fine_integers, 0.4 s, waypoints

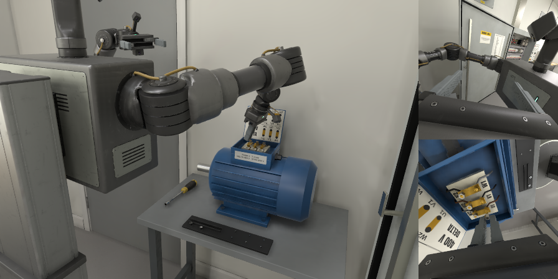R 647 -209 321, 2 32 -95, -100 4 0, 10. L 370 61 673, -46 -89 -7, -88 46 -6, 110. Base. Camera -394 -632 701, 81 47 -33, 51 -86 2
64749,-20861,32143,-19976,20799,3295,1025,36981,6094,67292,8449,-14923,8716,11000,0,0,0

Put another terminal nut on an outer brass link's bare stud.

64796,-20870,31086,-19935,20818,3313,731,36962,6076,67297,8449,-14926,8717,11000,-20,0,6
